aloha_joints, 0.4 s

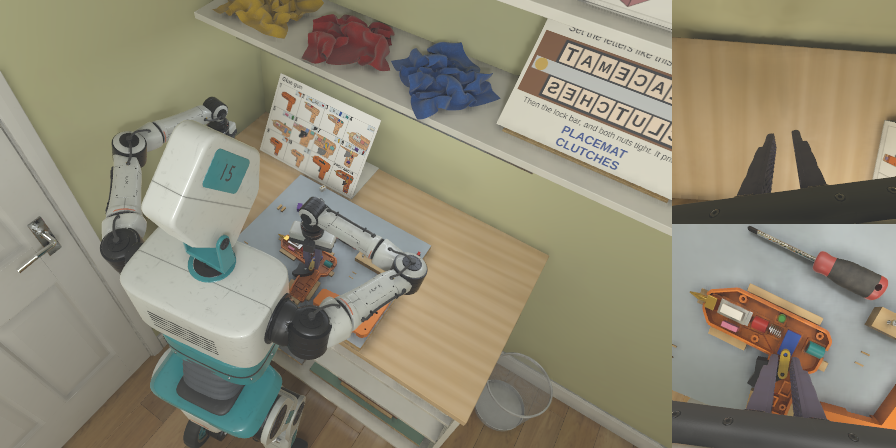R joints 77 30 -84 112 80 -93 74, 387 -87 55, 0 0 -100, 11 -99 0, 19. L joints 98 39 -109 59 -77 81 -69, 591 345 88, 0 0 -100, 100 4 0, 25. Torso joints 375. Base. Camera -360 -444 1342, 57 22 -79, 41 -91 4
[1.713, 0.674, -1.910, 1.034, -1.347, 1.415, -1.205, 0.19, 1.346, 0.529, -1.468, 1.958, 1.388, -1.630, 1.299, 0.15, 0.375, 0.000, 0.000, 0.000]

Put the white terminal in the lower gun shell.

[1.714, 0.674, -1.911, 1.034, -1.347, 1.415, -1.205, 0.19, 1.361, 0.531, -1.453, 1.963, 1.408, -1.646, 1.300, 0.15, 0.375, 0.000, 0.000, 0.000]
